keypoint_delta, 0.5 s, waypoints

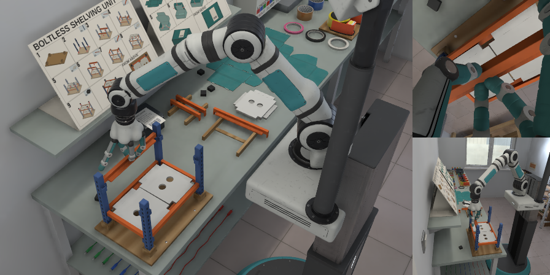R -237 1175 1124, 0 100 -3, 82 -1 -57, 7, tips 0 -13 146, 90 -29 145, 7 9 145, -6 9 146, -98 -32 141. Base. Camera 1417, 1 70 72, 100 -1 0

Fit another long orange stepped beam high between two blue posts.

R500500500496501502503500497t500499500i500500500m501500500r499500500l498500499 B500500500
